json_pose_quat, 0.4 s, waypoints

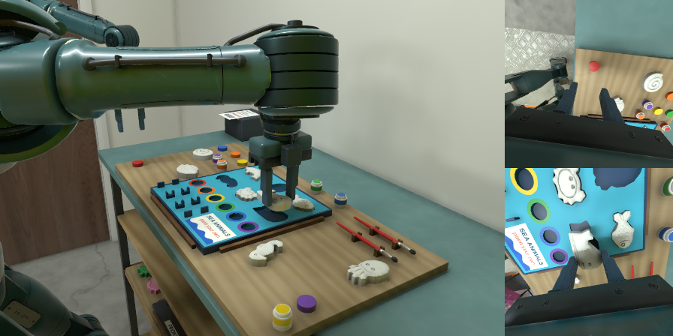R 474 -190 80, 0 0 -100, 99 -11 0, 44. L 356 249 134, 0 0 -100, 98 -21 0, 41. Base. Camera 3 -742 431, 55 75 -38, 81 -59 1
{"right": {"position": [0.474, -0.190, 0.080], "rotation": [0.000, 0.744, 0.668, -0.002], "gripper": 0.044}, "left": {"position": [0.356, 0.249, 0.134], "rotation": [0.000, -0.779, -0.627, -0.002], "gripper": 0.041}, "base": [0.000, 0.000, 0.000]}

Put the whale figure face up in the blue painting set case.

{"right": {"position": [0.474, -0.182, 0.061], "rotation": [0.002, 0.733, 0.681, -0.001], "gripper": 0.035}, "left": {"position": [0.356, 0.249, 0.135]}}
